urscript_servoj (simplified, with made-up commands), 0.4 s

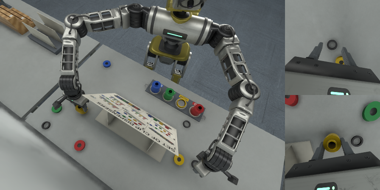R joints 94 57 -103 80 -93 71 -147, 541 -379 46, 21 -4 -98, -16 -99 0, 51. L joints 87 26 -90 45 -102 84 -109, 632 293 59, 13 16 -98, 78 -63 0, 61. Torso joints 335. Base. Camera 669 -12 744, -40 -9 -91, -30 95 4
right: servoj([1.6340, 0.9979, -1.7927, 1.4018, -1.6301, 1.2334, -2.5570])
right: rq_move(137)
left: servoj([1.5232, 0.4546, -1.5628, 0.7874, -1.7887, 1.4603, -1.9057])
left: rq_move(113)
set_torso([0.335])
set_base([0.000, 0.000, 0.0000])

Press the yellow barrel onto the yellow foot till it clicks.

right: servoj([1.6553, 1.0211, -1.7835, 1.4319, -1.6190, 1.2608, -2.5640])
right: rq_move(161)
left: servoj([1.5235, 0.4566, -1.5627, 0.7913, -1.7888, 1.4606, -1.9040])
set_base([0.000, 0.000, 0.0002])
